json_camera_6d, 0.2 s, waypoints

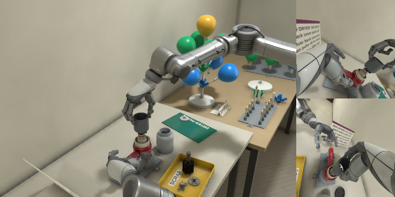R -28 71 976, 4 88 48, -92 22 -33, 50, tips 13 17 134, 26 84 136, 7 84 135, -11 46 60. L -65 192 896, 28 -12 95, 96 10 -27, 55, tips 11 -2 134, 16 -100 135, 6 -47 80, -11 -44 71. Base. Camera 735, -4 -89 -46
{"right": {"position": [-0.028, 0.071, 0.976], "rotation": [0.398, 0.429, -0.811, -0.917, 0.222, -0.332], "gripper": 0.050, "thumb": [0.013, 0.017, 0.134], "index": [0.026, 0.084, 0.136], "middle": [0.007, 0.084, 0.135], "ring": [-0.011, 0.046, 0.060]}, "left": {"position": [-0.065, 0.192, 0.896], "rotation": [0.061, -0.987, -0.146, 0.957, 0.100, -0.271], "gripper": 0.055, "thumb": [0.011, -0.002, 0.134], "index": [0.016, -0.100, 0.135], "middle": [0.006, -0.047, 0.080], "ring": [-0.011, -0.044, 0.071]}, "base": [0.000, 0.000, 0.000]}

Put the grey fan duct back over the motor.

{"right": {"position": [-0.027, 0.081, 0.981], "rotation": [0.382, 0.418, -0.824, -0.923, 0.212, -0.320], "gripper": 0.036, "thumb": [0.014, 0.039, 0.130], "index": [0.025, 0.073, 0.133], "middle": [0.007, 0.073, 0.133], "ring": [-0.011, 0.045, 0.061]}, "left": {"position": [-0.065, 0.192, 0.896], "rotation": [0.065, -0.988, -0.141, 0.958, 0.102, -0.270], "gripper": 0.055, "thumb": [0.011, -0.002, 0.134], "index": [0.016, -0.100, 0.135], "middle": [0.006, -0.047, 0.079], "ring": [-0.011, -0.044, 0.071]}, "base": [0.000, 0.000, 0.000]}
